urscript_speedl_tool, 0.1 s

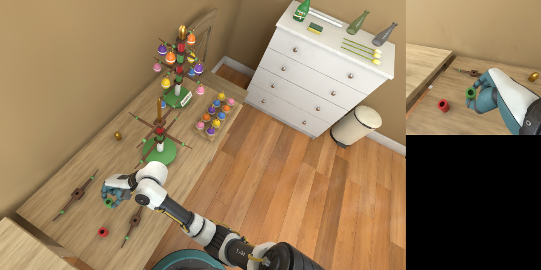R -201 810 193, -30 82 -48, -85 -1 52, 12, tips 15 27 125, 15 63 126, 7 44 66, -10 41 59, -21 40 53. Base. Camera 904, 14 84 52, 99 -16 0

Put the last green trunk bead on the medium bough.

speedl(in_tool([0.091, -0.011, -0.142, -0.16, -0.06, 0.10]), a=5)
rq_move(255)
set_thumb([0.000, 0.000, 0.000])
set_index([0.000, 0.000, 0.000])
set_middle([0.000, 0.000, -0.012])
set_ring([0.001, 0.008, -0.014])
set_little([-0.004, 0.010, -0.015])
set_base([0.000, 0.000, 0.00])
